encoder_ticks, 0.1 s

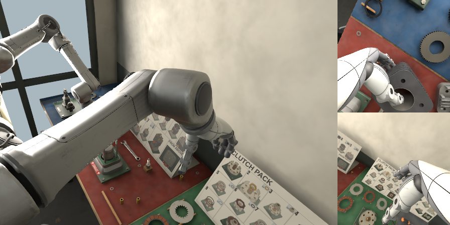R joints 47 126 -29 118 113 -60 24, 474 -511 1374, 0 0 -100, 100 0 0, 104, tips 9 -10 133, 25 112 135, 7 113 135, -11 113 131. L joints 87 64 -121 110 -116 34 59, 546 268 916, 75 -27 -60, 56 -20 80, 78, tips 11 -4 134, 25 -98 136, 6 -99 135, -12 -100 131. Torso joints 824. Base. Camera 155 -748 1757, 53 62 -58, 80 -59 11
2585,3481,1717,3396,3332,1361,2322,104,9,-10,133,25,112,135,7,113,135,-11,113,131,3039,2773,674,3303,731,2436,2714,78,11,-4,134,25,-98,136,6,-99,135,-12,-100,131,824,0,0,2048

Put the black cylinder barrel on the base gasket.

2585,3480,1717,3396,3332,1361,2322,104,9,-10,133,25,112,135,7,113,135,-11,113,131,3039,2774,674,3304,731,2436,2714,75,11,-6,134,25,-96,136,6,-95,135,-12,-96,131,824,0,0,2048
